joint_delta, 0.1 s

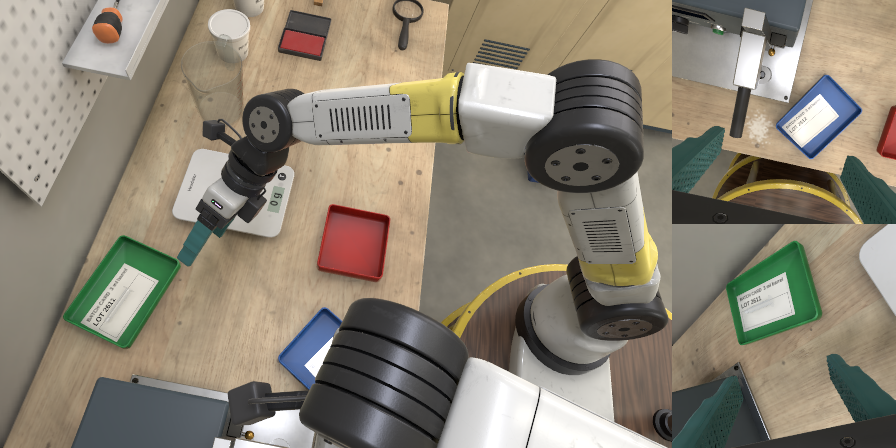R joints -5 32 -13 86 37 45 -10, 749 -118 161, 40 42 -82, -23 -82 -53, 80. L joints -17 8 -2 86 -9 88 16, 509 102 342, 0 0 -100, 0 -100 0, 110. Camera 557 133 863, -2 -42 -91, -98 -17 10

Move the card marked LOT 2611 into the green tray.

done
